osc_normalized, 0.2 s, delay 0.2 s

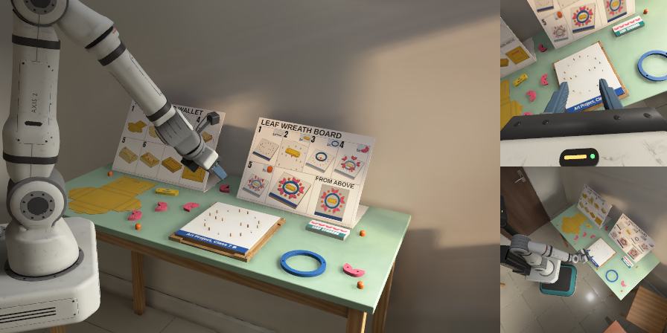R 480 131 1026, 55 48 -68, 49 -85 -20, 50. Camera 174 -1041 1488, 31 89 -35, 95 -31 4

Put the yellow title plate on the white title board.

[0.000, 0.264, -0.081, -0.074, 0.066, -0.072, 0.09]
